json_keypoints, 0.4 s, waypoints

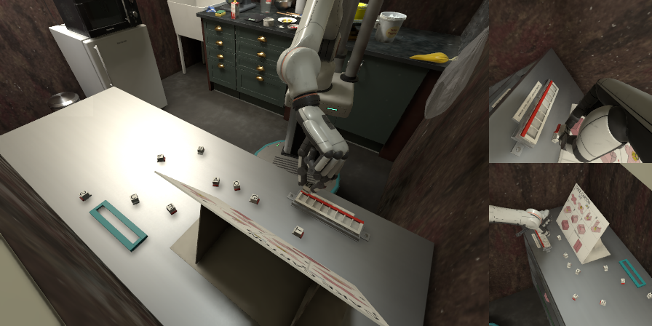R 736 72 117, 41 -13 -90, 37 93 3, 3, tips 22 50 176, 22 85 178, 9 63 89, -14 60 80, -31 59 73. Base. Camera 1152 39 585, -65 -24 -72, -34 94 1
{"arm": {"points": [686.3, 87.4, 225.2, 731.5, 61.2, 116.6, 739.8, 82.2, 117.3], "thumb": [21.7, 50.1, 176.2], "index": [22.2, 84.9, 177.7], "middle": [9.4, 63.2, 88.9], "ring": [-14.1, 60.1, 79.6], "little": [-31.0, 59.1, 72.6]}, "base": [0.0, 0.0, 0.000]}

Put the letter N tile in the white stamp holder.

{"arm": {"points": [677.0, 123.3, 198.6, 725.4, 106.2, 89.6, 730.1, 125.6, 90.5], "thumb": [23.4, 63.9, 172.2], "index": [24.2, 72.0, 173.7], "middle": [9.3, 63.2, 88.7], "ring": [-14.3, 60.5, 79.2], "little": [-30.4, 59.0, 72.6]}}
